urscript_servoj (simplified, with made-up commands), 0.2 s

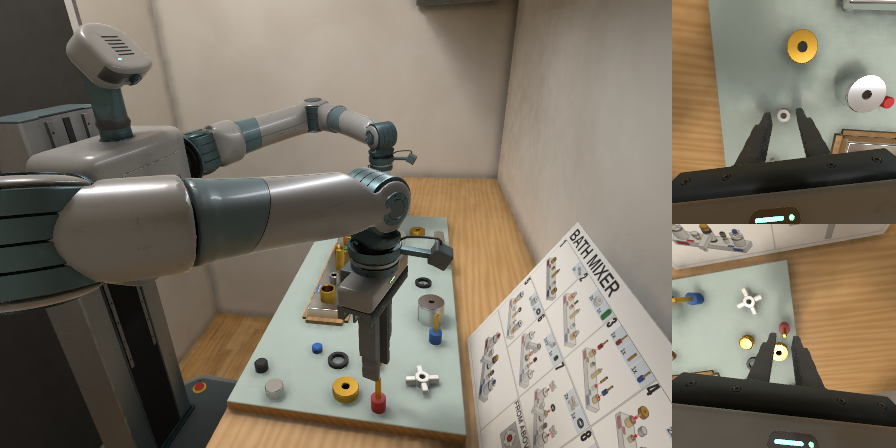R joints 114 39 -114 96 -72 80 -114, 635 -245 115, 0 0 -100, -26 -97 0, 26. L joints 100 64 -101 110 93 -87 61, 548 389 48, 0 0 -100, 26 -97 0, 41. Torso joints 599. Base. Camera 713 -698 556, -25 87 -42, 97 25 -5
right: servoj([1.9914, 0.6781, -1.9982, 1.6686, -1.2630, 1.3933, -1.9897])
right: rq_move(202)
left: servoj([1.7447, 1.1101, -1.7568, 1.9242, 1.6309, -1.5131, 1.0645])
left: rq_move(174)
set_torso([0.599])
set_base([0.000, 0.000, 0.0000])

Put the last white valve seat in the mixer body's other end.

left: servoj([1.7258, 1.1113, -1.7616, 1.9253, 1.6149, -1.4943, 1.0653])
set_base([0.000, 0.000, -0.0001])
